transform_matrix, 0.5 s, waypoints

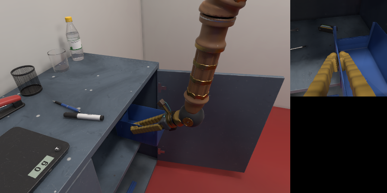R 979 -212 544, 81 -10 -57, -7 -99 8, 2. Camera 659 410 1213, 32 -76 -57, -93 -37 -4
matrix: 0.576 -0.069 0.815 0.979 0.025 -0.994 -0.102 -0.212 0.817 0.079 -0.571 0.544; gripper: 0.002

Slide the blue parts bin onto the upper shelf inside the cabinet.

matrix: 0.572 -0.070 0.817 1.067 0.033 -0.994 -0.108 -0.211 0.819 0.089 -0.566 0.543; gripper: 0.000
